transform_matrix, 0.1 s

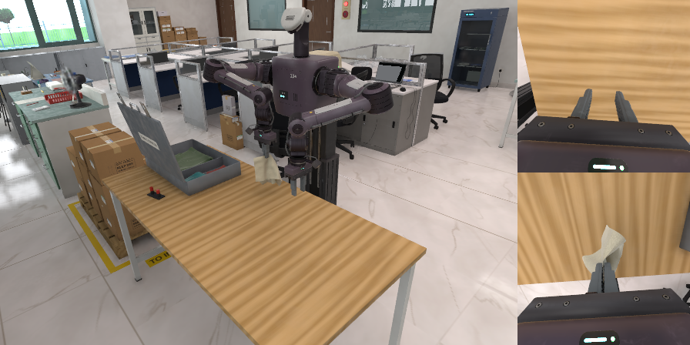R 286 -9 1033, 0 0 -100, 0 -100 0, 2. L 383 300 1001, 0 0 -100, 100 1 0, 40. Base. Camera 1232 1124 1674, -56 -70 -44, -77 64 -5
right matrix: 1.000 0.002 -0.003 0.286 0.002 -1.000 0.005 -0.009 -0.003 -0.005 -1.000 1.033; gripper: 0.002
left matrix: -0.005 1.000 -0.004 0.383 1.000 0.005 0.000 0.300 0.000 -0.004 -1.000 1.001; gripper: 0.040
base: 0.000 0.000 0.000

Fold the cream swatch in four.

right matrix: 1.000 0.001 -0.002 0.286 0.001 -1.000 0.004 -0.009 -0.002 -0.004 -1.000 1.033; gripper: 0.000
